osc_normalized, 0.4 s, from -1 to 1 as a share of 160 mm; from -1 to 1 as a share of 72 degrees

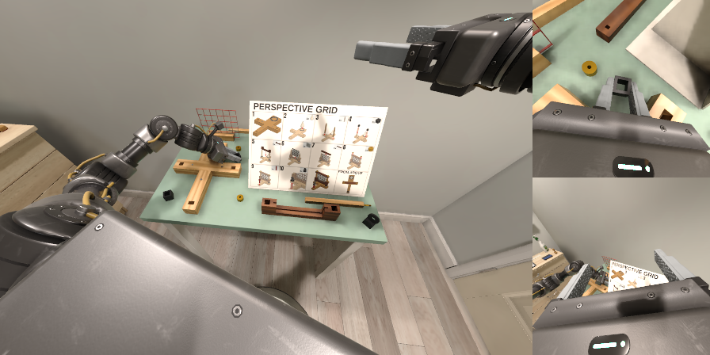R 487 -3 1247, 56 81 -14, 82 -56 4, 110. L 564 377 798, 54 -48 -70, -66 -75 0, 26. Base. Head 25 50. Camera 120 32 1322, 58 27 -77, 42 -91 0

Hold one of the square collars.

[0.000, 0.000, 0.000, 0.000, 0.000, 0.000, -1.00, 0.002, 0.001, 0.063, 0.000, 0.000, 0.000, 0.98, 0.000, 0.000, 0.000, 0.000, 0.000]
